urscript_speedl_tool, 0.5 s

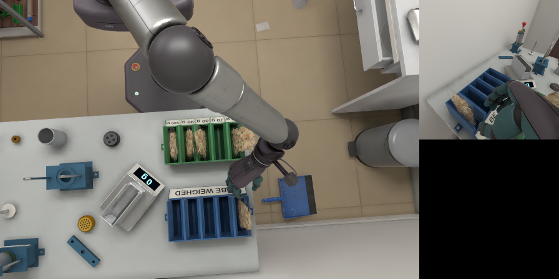R 111 845 -64, 18 87 -46, -93 -1 -37, 30, tips 15 24 124, 21 69 126, 4 69 125, -13 70 122, -27 71 110. Base. Camera 1037, 0 99 10, 100 0 0

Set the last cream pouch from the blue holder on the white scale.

speedl(in_tool([-0.009, 0.000, 0.047, 0.00, 0.00, 0.00]), a=5)
rq_move(176)
set_thumb([0.000, 0.000, 0.000])
set_index([0.000, 0.000, 0.000])
set_middle([0.000, 0.000, 0.000])
set_ring([0.000, 0.000, 0.000])
set_little([0.000, 0.000, 0.000])
set_base([0.000, 0.000, 0.000])
